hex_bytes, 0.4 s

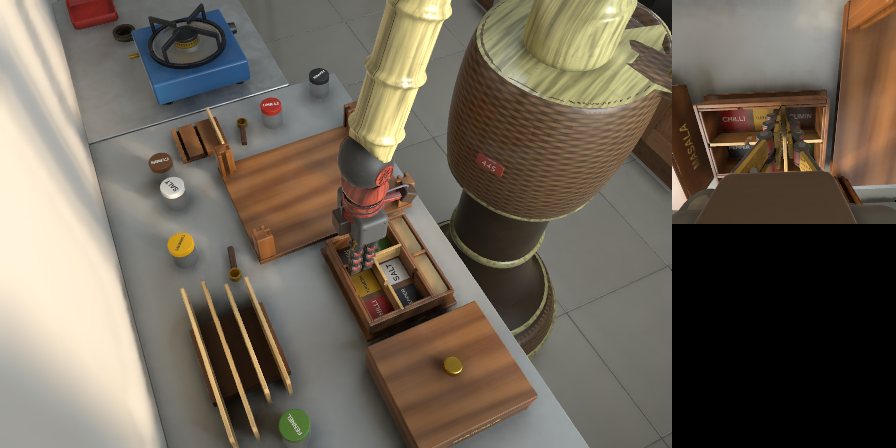R 41 871 535, -1 100 0, -41 0 91, 5. Base. Camera 917, 0 82 58, 100 0 0

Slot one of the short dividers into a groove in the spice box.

8067FF81F80C8037FFDE5800800800
